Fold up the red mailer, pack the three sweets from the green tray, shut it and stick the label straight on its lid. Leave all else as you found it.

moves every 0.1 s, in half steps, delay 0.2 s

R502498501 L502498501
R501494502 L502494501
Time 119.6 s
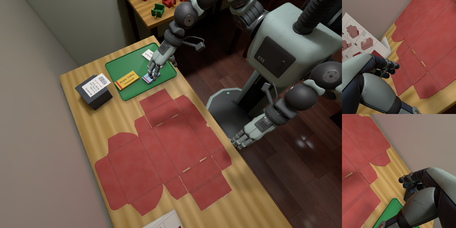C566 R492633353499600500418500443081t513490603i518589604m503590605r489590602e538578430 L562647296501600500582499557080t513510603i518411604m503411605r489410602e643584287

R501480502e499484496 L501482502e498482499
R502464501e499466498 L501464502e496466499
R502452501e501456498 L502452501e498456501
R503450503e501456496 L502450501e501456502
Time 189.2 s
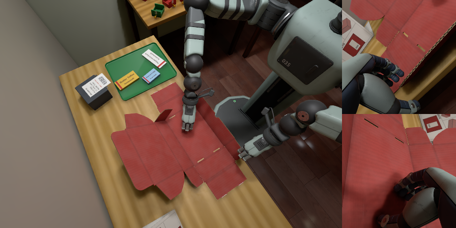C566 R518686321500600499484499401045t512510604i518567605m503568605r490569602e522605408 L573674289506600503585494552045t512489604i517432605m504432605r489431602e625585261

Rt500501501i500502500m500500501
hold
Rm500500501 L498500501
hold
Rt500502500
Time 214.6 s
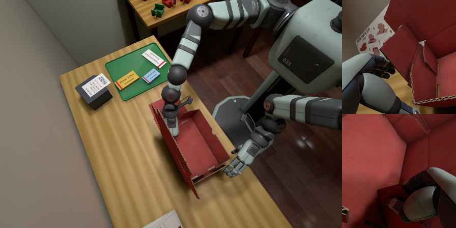C566 R497681306484599499512501401000t516535602i516545605m503540602r491535600e524610391 L553670276458588478548542577080t512510603i518411604m503410605r489410603e601585283

Li500505501
Li500505501
R502542506 Li500504501
R503544510 L494502495501500498500i500504501
R503544510 L481500491498500494500i500504501e502488508
R503544510 L469498486495500491500i501504501e499480519
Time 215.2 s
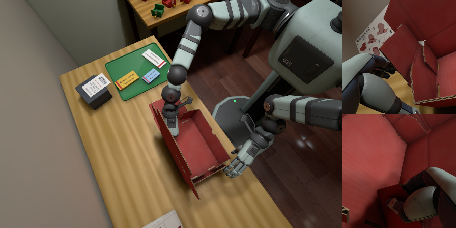C566 R497681306484599498512500401000t516535602i516545605m503540602r491535600e523610391 L553670276459588478548542577080t512511603i517417605m503410605r489410603e601585283

L462498484495500489500i501503501e499478523
L461498487497500490500e498482521
L462498486497500490500e498490513
L469498486495500491500
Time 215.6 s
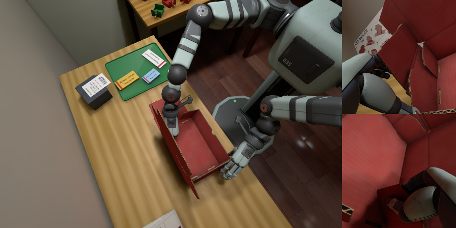C566 R497681307484599499512500401000t516535602i516545605m503540602r491536600e523610391 L548669274463590475550541576080t512511603i517421606m503410605r489410603e601582286

L481500491t501499500i500501500
Li500498500
Lt502499501
Li500497500
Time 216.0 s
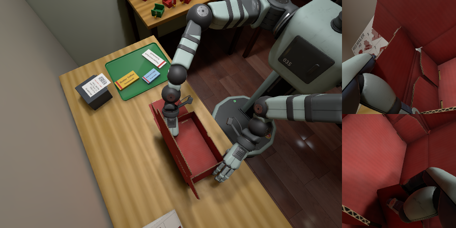C566 R497681307484599499512501401000t516535602i516545605m503540602r491536600e523610391 L542668272468591473552541575080t512511603i518423607m503410605r489410603e600581288

Li500497499
hold
Lt502498501i500497499
L496504499499506496500
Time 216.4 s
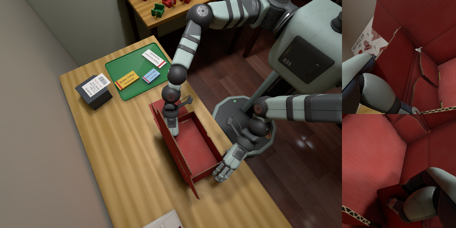C566 R497681307484599499512501401000t516535602i516545605m503540602r491536600e523610391 L542668272468591473552541575080t512511603i518419606m503410605r489410603e600581288

R502544512 L487506506495518491500
R500546513 L482508510495528489500i499500500
L481508512497534489500
R502546512 L483508512499536490500
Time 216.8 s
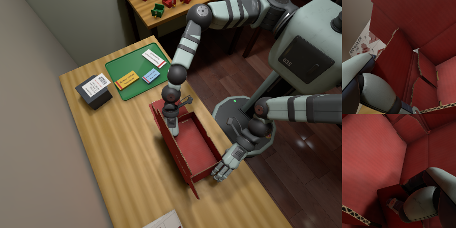C566 R497681307484599499512501401000t516535602i516545605m503540602r491536600e523610391 L541668273469591474560540569080t513510603i517416606m503410605r489410603e602580287

L483508512503536491500i502501500
L481508514505538490500i505501500
L481510514505538490500i506500500
L482512516507538488500t501499500i507501501
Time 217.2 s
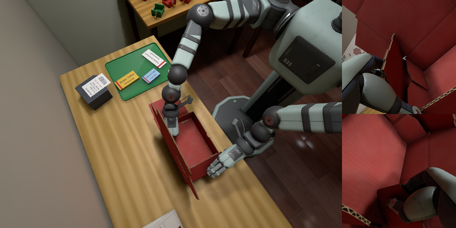C566 R497681307484599499512501401000t516535602i516545605m503540602r491536600e523610391 L539669275469593481578536551080t513510603i512418605m503410605r489410603e610577279

L482514518507538483500i508502501
L484516517507536481500i507504502
L486518515506534479500t500499500i505506502
L489522512507530475500i504507502
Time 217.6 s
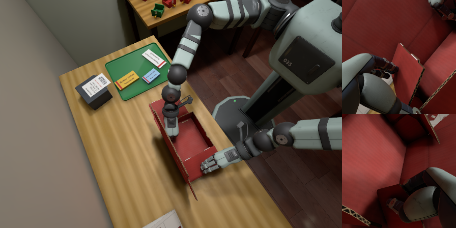C566 R497681307484599499512501401000t516535602i516545605m503540602r491536600e523610391 L536670278474596492591527530080t513511603i516416605m503410605r489410603e614577275

L492526507507520467500
L493528504506512463500t500497501
L496526499505506461500i500497500m501503501
L503526495505506461500i498491498m500502500
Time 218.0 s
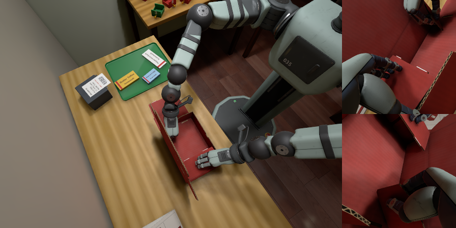C566 R497681307484599499512501401000t516535602i516545605m503540602r491537600e523610391 L535673280492600498599508514080t513512603i520422607m503409605r489409602e612577276

L510524491502512464500t500496501i497490498
L517520487501520470500r500505501
L520516484500528479500m500499500r499506502
L518512482500534487500t498495501i499500500m500501500r499509502
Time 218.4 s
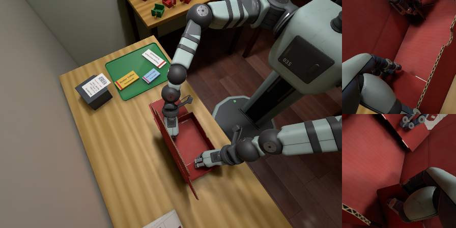C566 R497681307485599498512500401000t516535602i516545605m503540602r491537600e523610391 L536676279516599498599484505080t515510603i518414605m503411605r490406601e607579280

L513510481502534491500i500501500r499511502
L509512483500534492500t497493501i500503501m500504500r499512502
L504512480498534494500t494494501r499513502
L499512477499534498500t493495502i500504501r500507501
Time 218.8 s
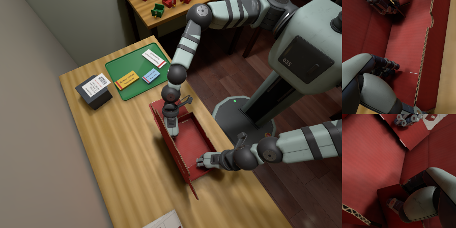C566 R497681307484599498512500401000t516535602i516545605m503540602r491537600e523610391 L539676277522597493595477480080t518508604i517413605m503412605r490409601e607581279

L498512480501532498500t498497501i500502500r500506501
L499510484501530498500t501489501i500506501m500503500r500505500
L498510488502526499500t501492501i500502501m500502501r499502501
L497512489502522501500m500501500r499503501
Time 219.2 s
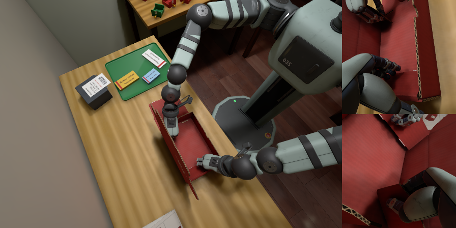C566 R497681307484599499512500401000t516535602i516545605m503540602r491536600e523610391 L538677273520597487587477456074t512503605i518417606m503414605r491415602e606584277

R502546512 L497512489502520501500t500498500i500501500m500501500r499503501
L495512491504520501500r499501500
L493512492504520501500r499501500
L493512492502520501500t500499500m500501500r499501500
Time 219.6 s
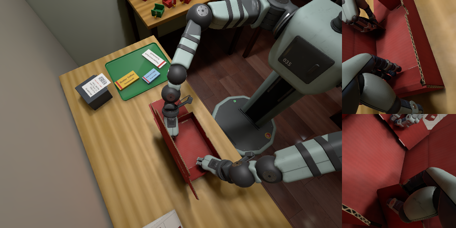C566 R497681307484599499512500401000t516535602i516545605m503540602r491536600e523610391 L537678272515598486578480441064t513495606i517420607m503417605r490418602e605588275

L493512492503520503500i500501500
L494512493505518503500r499502500
L494510493505518503500t500499499m500501500
L494512495507518502500r500502500
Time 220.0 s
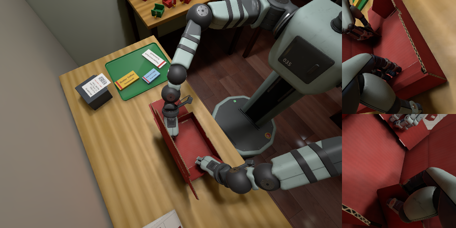C566 R497681307484599498512500401000t516535602i516545605m503540602r491536600e523610391 L536679271510599487568484428062t513494606i517420606m503417605r490418602e604592274

L495514497507516504500t500499500i500501500m500501500r500502501
L496516499510514505500t500498500i500503500m500503500
L496516501512514507500t500497500r500502500
L496516501512514505500r500501500
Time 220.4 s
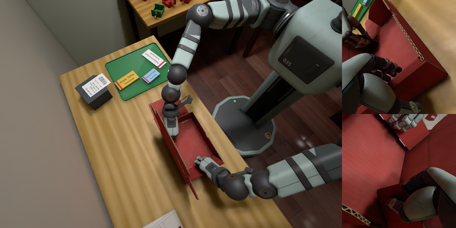C566 R497681307484599498512500401000t516535602i516545605m503540602r491536600e523610392 L534681271505599491558490419061t513493605i517421606m503418605r490420602e604598271

L496516501510512505500t500497500i500503500m500502500
L498514501509508503500i500503500m500503500r500501500
L499510498507506502500t500497500i500504500r500501500
L501508496504504501500t500496499i500504500m500503500
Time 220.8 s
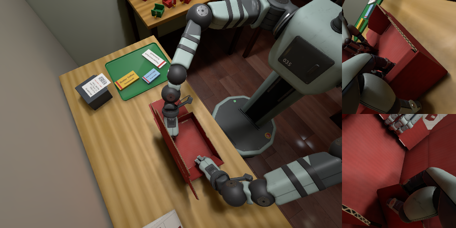C566 R497681307484599498512500401000t516535602i516545605m503540602r491536600e523610392 L534684272500600499550500413055t513490605i517423606m503421605r490421602e604606269

L502506493502502501500t500495499i500505500m500503500r500501500
L502504493502502501500t500493499i500507500m500505500
L502504493t500493499i500509500m500506500r500502500
L502502493502500501500t500492498i500510499m500506499
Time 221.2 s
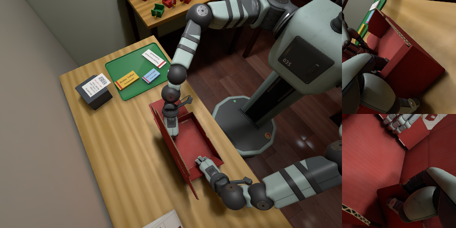C566 R497681307484599498512500401000t516535602i516545605m503540602r491536600e523610392 L534685271498600503548503412048t513485604i517425606m503424605r490423602e605608268

L502500493505498503500t500492498i500510499m500507499r500502500
L502500493507498504500t500492498i500510499m500506499r500502500
L500500494509496503500t501492499i500511499m500507500r500502500
L500498494512494505500t501492499i500511499m500507500r500502500
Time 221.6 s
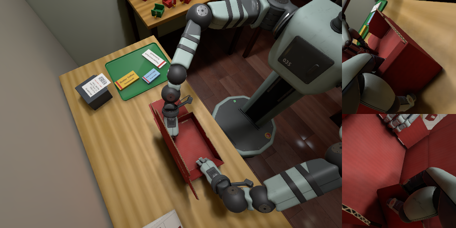C566 R497681307484599498512500401000t516535602i516545605m503540602r491536600e523610392 L535685270497600506548507412033t513476603i517432605m503430605r490425602e606610266

L499496496512494505500t501491498i500511498m500506499r500503500
L499496496512492505500t501489497i500510498m500506499
L499496498514492506500t501487496i500510498m500506499r500503500
L498494499512494505500t501486495i500509498r500503500
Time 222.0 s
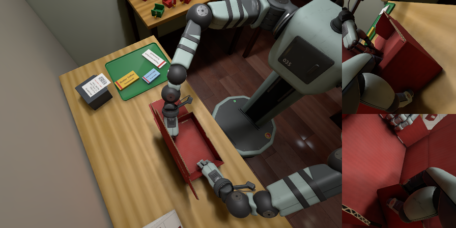C566 R497681307484599499512500401000t516535602i516545605m503540602r491536600e523610392 L535684270493599514551515415021t513472603i517439605m503437604r490427602e609612263

Lt502485494i500508498m500504499r500503500
Lt502483493i500508498m500504499r500503500
Lt502482493m500504500r500504500
L497496503t502481492i500508499m500504500
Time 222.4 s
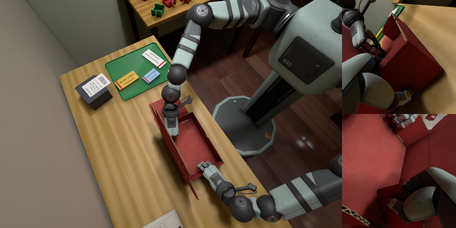C566 R497681307484599499512501401000t516535602i516545605m503540602r491536600e523610392 L535684269490598520554522418013t513469602i518445604m503442604r490431602e611614262

Lt503480491i500508498m500504500r500504500
Lt503479490i499510498m500505499r500504499
Lt503477489i499510497m500505499r500504499
Lt503476488i499510497m500505499r500504499
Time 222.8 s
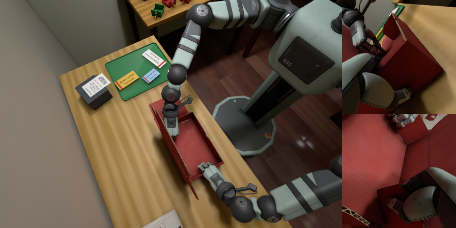C566 R497681307484599499512501401000t516535602i516545605m503540602r491536600e523610392 L535684269490598520554522419009t513467602i518447604m503445604r490435602e611614262

Lt504474486i500511496m500506498r500503500
Lt504473486i500512496r500503500
Lt504473485i500513496m501507498r500503500
Lt504472484i500513495r500503500
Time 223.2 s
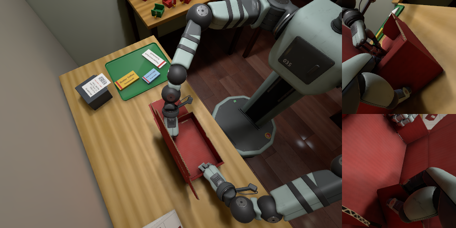C566 R497681307484599499512501401000t516535602i516545605m503540602r491536600e523610392 L535684269490598520554522419006t513466603i517449604m503446604r490439601e611614262

Lt505471482i499514494r500503500
Lt505470481m500507497r500503500
L493498506t505469481i499514494r500503500
L493502506t505469480i500515494m500507497r500503500
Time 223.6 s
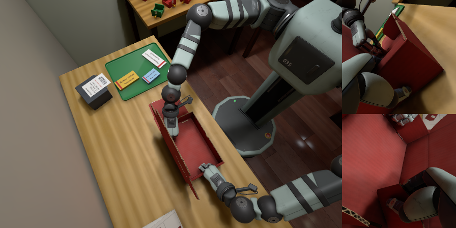C566 R497681307484599499512501401000t516535602i516545605m503540602r491536600e523610392 L535684269490598519554522419005t513466603i517450604m504447605r490443601e611614262

L493504506
L493508506t505468479m500508497r500503499
L494512508
L494516508
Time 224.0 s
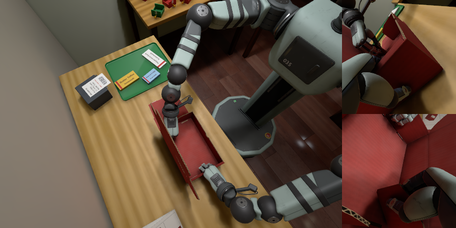C566 R497681307484599499512501401000t516535602i516545605m503540602r491536600e523610392 L535684269490598519554522418004t513465602i518450604m504447604r490444602e611614262

L494520508499500498500
L494522508t505470481
L494526508i499518491m500509496r500503500
L494530508499500496500
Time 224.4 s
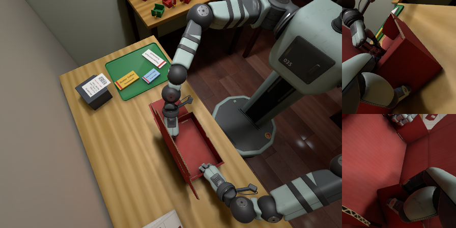C566 R497681307484599499512501401000t516535602i516545605m503540602r491536600e523610391 L535685269489598519553522418003t513465602i518450604m503448604r490445601e610615262

L494532508
Lr500504499
hold
hold
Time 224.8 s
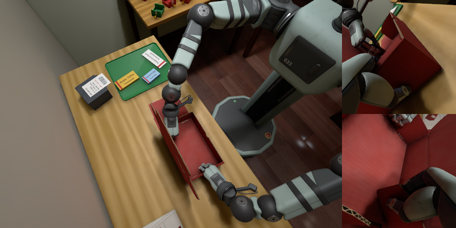C566 R497681307484599499512501401000t515535602i516545605m503540603r491537600e523610391 L535685269489598518553521418003t513465602i515450604m503448604r490446601e610615262

L493534506
L493536506
L493538506
L493542506501500496500
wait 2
L493546506
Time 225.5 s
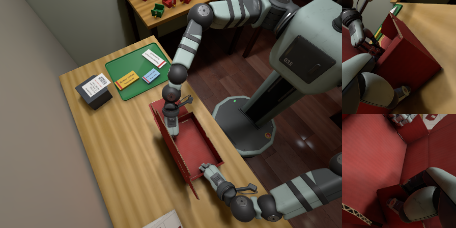C566 R497680307484599499512501401000t515535602i516545605m503541603r490537600e523610391 L535685269489598518553521418003t513465602i515450604m503448604r490446601e610616262

L493550506
hold
hold
L493552506
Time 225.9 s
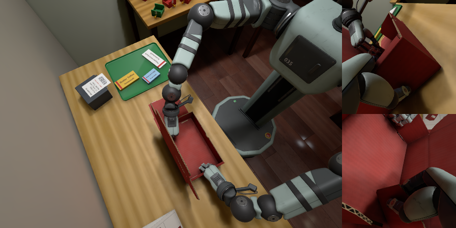C566 R497680307484599499512501401000t515535602i516545605m503541603r490537600e523610391 L535685269488598518552521417003t513465602i515450604m503448603r490446601e610616262

L493554506
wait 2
L497552505t503476487i501514495m501506498
L499552502t503480491i502511497m501505499r500502500
L501552502t502484493i502509497m501504499
Lt502486495i501508498m500503500r500501500
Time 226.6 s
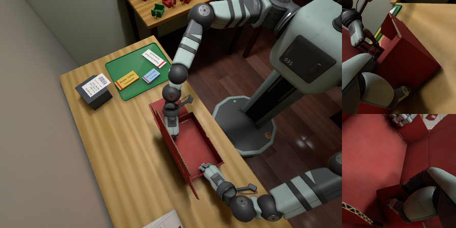C566 R497681307484599499512501401000t515535602i516545605m503541603r490537600e523610391 L535685269488598518552521417003t513465602i516450604m503448603r490446601e610616262

Lt501488496i500507498
Lt501490496
Lt501491497i499506498m500503499
hold
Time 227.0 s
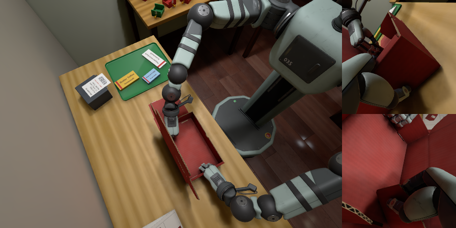C566 R497681307484599499512501401000t515535602i516545605m503541603r490537600e523610391 L535686269488598517552521417004t514465602i518449604m504447604r489445602e610616262

Lr500501500
Lt500492498i500505499
L501548504t500493499i500504499m500502500
Lt500495499i500503499m500501500
L503548503t500496499i500502499
L503550503t500496499i500501500
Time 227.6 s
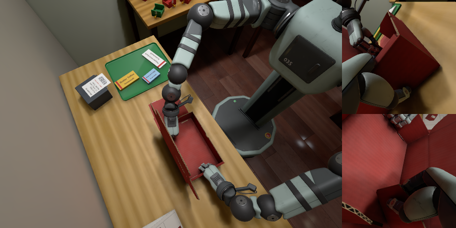C566 R497681307484599499512501401000t515535602i516545605m503541603r490537600e523610391 L535686269488598517552521417005t513467603i517450604m504447604r489445602e610616262

L505550503t500497499m499500500
L505550503t500497500
Li500501500
Lt501497500m501500500
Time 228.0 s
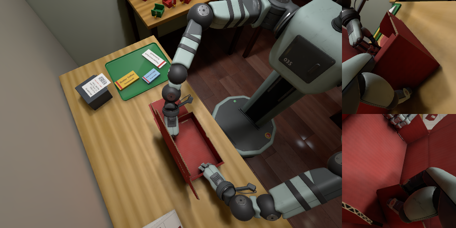C566 R497681307484599499512501401000t515535602i516545605m503541603r490537600e523610391 L535686269487598517552521417007t513468603i517449605m503447604r489445602e610616262

Lt501497499
Li500500499
hold
hold
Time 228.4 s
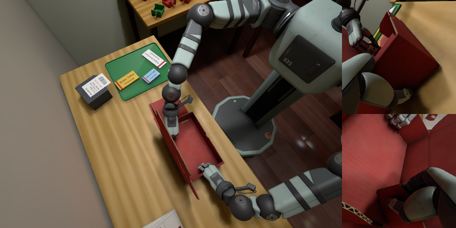C566 R497681307484599499512501401000t515535602i516545605m503541603r490537600e523610391 L535687269488598517552521417008t512469604i517449605m504447604r489445602e610617262

hold
hold
L504550501t501495499i500501500
Lt501490497i500504499m500502499
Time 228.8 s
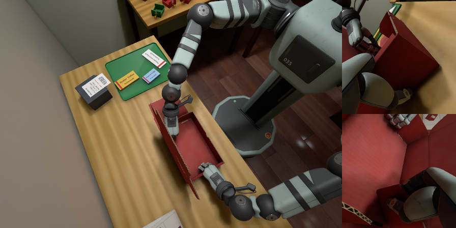C566 R497681307484599499512501401000t515535602i516545605m503541603r490537600e523610391 L535687269488598517552521417008t512469603i518449604m504447604r489445602e610617262

L506552500t502486495i500506499m500503499r500501500
hold
hold
Lr500502500
hold
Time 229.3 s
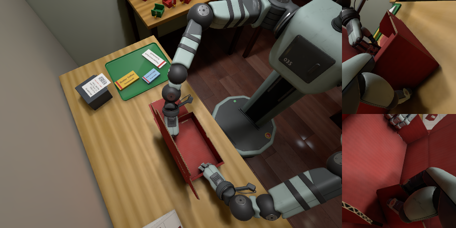C566 R497681307484599499512501401000t515535602i516545605m503541603r490537600e523610391 L535687269488598517552521417006t512468603i518450604m504448604r489446602e610617262

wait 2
Lt503477490i499511496m500505498r500504499
Lt505468481i499517492m500508496r501505498
L506550498t506467480i499517492m500508496
Lt506467480i499517492m500508497r501504499
Lr500504499
hold
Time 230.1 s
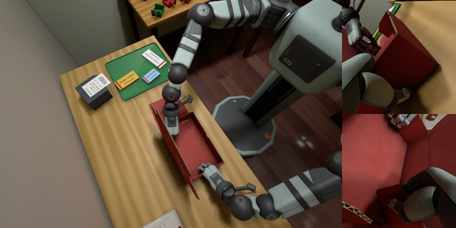C566 R497680307484599499512501401000t515535602i516545605m503541603r490537600e523610391 L535687269488598516552520417004t512467603i518452604m504449604r490447601e610617262

hold
L506554500t505470482i499515493m500507497
Lt504475487i499512495m500505498r500503499
L506556500t503479490i499509496m500504498r500502500
L506558500t503482492i499508497m500503499
Lt503484493i500506497m500502499
Lt503485494i500506498
Lt502486495i500505498
Lt502487495m500502499
Li499504499
Lt502487496m500501500
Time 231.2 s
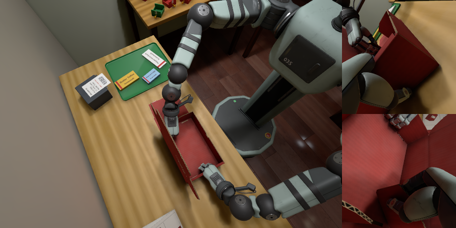C566 R498680307484599499512501401000t515535602i516545605m503541603r490537600e523610391 L535687269488598517552521417005t512468603i518451604m503449604r489447602e610617263

Lt502488496
hold
Rt502523488i500483492m501494497 Lt502486494i500505498m501502499
R497542505507498496500t500508497i500494498m500498499r500499500 Lt503484494i500506498
R497538503507496496500t500499500i500501500m499500500r500501500 L506556498t503483494m500503499
R496534499507496496500m500501500 L506554498t503483493
R495524497505496496500
R495502497501492498500m500501500r500501500
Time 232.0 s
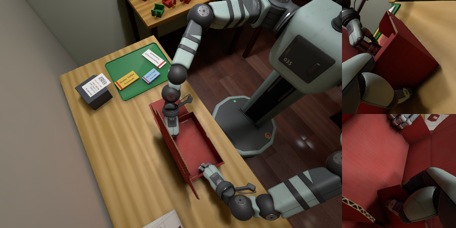C566 R498683308486599500514502401000t515532602i516546605m503542603r490538600e524611390 L535687269488598517552521417005t512468603i517451604m503449604r489447602e610617262

R494492500501486496500t500499500i500502500m500503500r500503500
R492484502502482493500t499494501i500507500m499510501r500508500 Li500507497
R493480504502480493500t498495501i500505500m500507501r500508501 L506552500
R494480508500480494500t498492501i501506500m500508501r500509501
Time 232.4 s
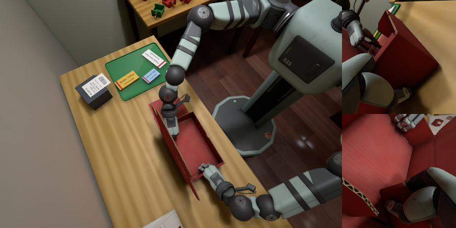C566 R498681308488599500523503403004t515531603i516549605m503545603r490541600e524609389 L535687269488598517552521417005t513467603i517451604m503449604r489447602e610617262

R497476509500482492500t498492501i501506500m501508501r499512501
R498464513501494489500t499490501i501509500m500511501
R501454518503504489500t499489501i500511500m500512501r500512501
R500454521502508491500t499488500i500512500m500512500r500512501
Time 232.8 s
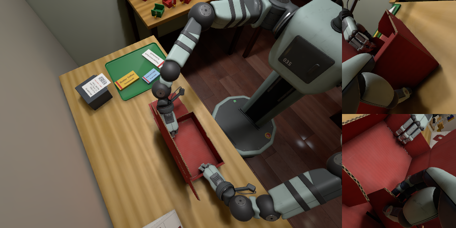C566 R498674311494600499534501406023t513521604i517557605m503556605r490554601e524606389 L535687269488598517552521417005t513467603i518451604m503449604r489447602e610616262

R499462517502508491500t500487500i500512500m500512500r500513501
R498480507t500487500i500511500m500512500r500514500
Rt500492500r500511500
Ri500504500
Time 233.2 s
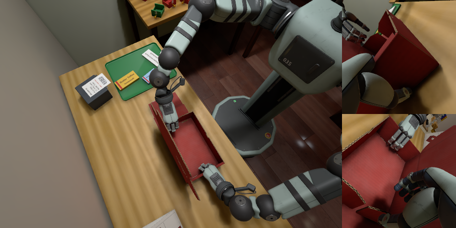C566 R499665315500600499529500404052t513507604i517571605m503571605r490569602e524601394 L535687269488598517552521417005t513467603i518451604m503449604r489447602e610616262

R497506497
hold
Rr500501500
hold
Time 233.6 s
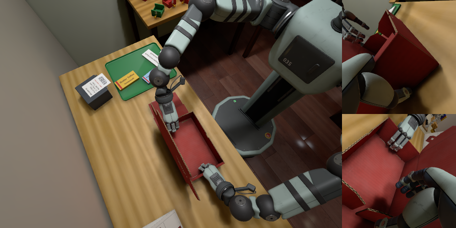C566 R499665316500600500529500404060t512503604i517575605m503576605r490576602e524601394 L535687269488598517552521417005t513467603i518451604m503449604r489447602e610616262

hold
R494506493
R493508492
R493508490
R493508490
hold
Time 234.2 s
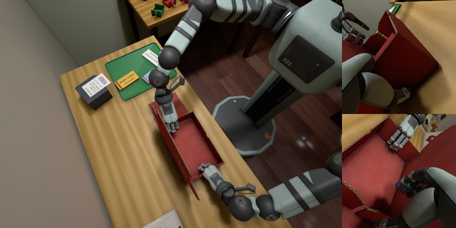C566 R498665315500600500529500404060t512503604i517575605m503576605r490576602e524601393 L535687269488598517552521417005t513467603i518451604m503449604r489447602e610616262

hold
hold
L507542502502498491500t502485494i499506498
L505532503499498490500
L505522503497498490500
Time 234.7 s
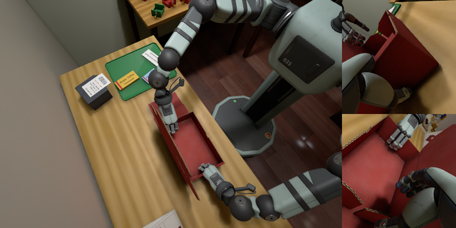C566 R498666314500600500529500404060t512503604i517575605m503576605r490576602e525602392 L535687269488598517552521417005t513467603i518451604m503449604r489447602e610616262

L506512505495496491500
L502506506493498490500
L500500508486498488500
L501500510476498484500
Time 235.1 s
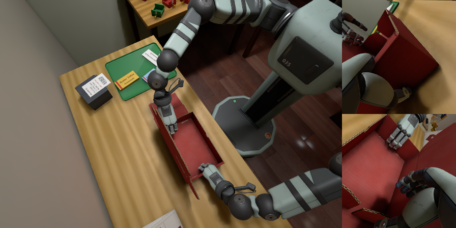C566 R497666314500600500529500404060t512503604i517575605m503576605r490576602e524601393 L535687269491599514553516417005t512467603i517450605m503448605r489446602e609611263

L499500511471498481500t502488495i500508497
L500502508472500483500
L502504506478500488500
L503508503486500494500
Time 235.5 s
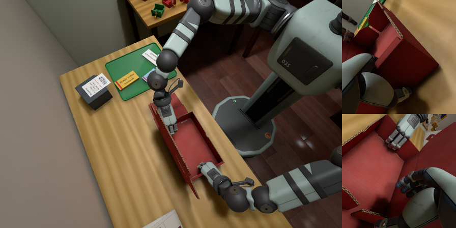C566 R497666314500600500529500404060t512503604i517575605m503576605r490576602e524601393 L535687270501600497554497416005t512467603i517450604m503448604r489447602e604602270

L504514501t502485494i500506498
L506518500
L506522500
L508528500i500505499m500501500
